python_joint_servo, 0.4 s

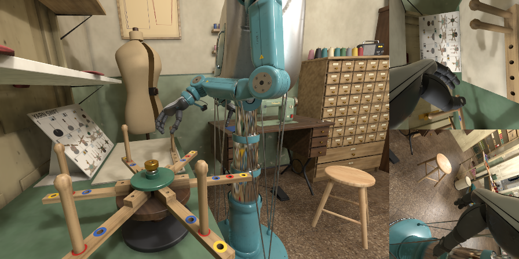R joints -30 49 -33 116 -129 81 28, 0 -256 79, 3 28 -96, -100 -4 -4, 96, tips 15 -12 123, 21 106 124, 4 106 125. L joints -8 13 -42 111 -44 -75 16, 337 167 165, 21 60 -77, -95 32 -1, 30, tips 15 -24 124, 24 -69 125, 6 -69 125. Torso joints 540. Base. Camera 189 844 329, 6 -97 -24, -100 -5 -5
right.servo_j([-0.531, 0.852, -0.583, 2.018, -2.245, 1.417, 0.492])
right.gripper.move(0.096)
right.move_thumb(0.015, -0.012, 0.123)
right.move_index(0.021, 0.106, 0.124)
right.move_middle(0.004, 0.106, 0.125)
left.servo_j([-0.137, 0.230, -0.737, 1.944, -0.771, -1.304, 0.284])
left.gripper.move(0.030)
left.move_thumb(0.015, -0.024, 0.124)
left.move_index(0.024, -0.069, 0.125)
left.move_middle(0.006, -0.069, 0.125)
torso.move(0.540)
base.move(0.000, 0.000, 0.000)

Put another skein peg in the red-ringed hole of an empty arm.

right.servo_j([-0.530, 0.851, -0.583, 2.019, -2.245, 1.419, 0.493])
left.servo_j([-0.135, 0.230, -0.737, 1.942, -0.771, -1.304, 0.284])
left.move_thumb(0.015, -0.024, 0.125)
left.move_middle(0.006, -0.068, 0.125)
base.move(-0.008, -0.015, 0.043)
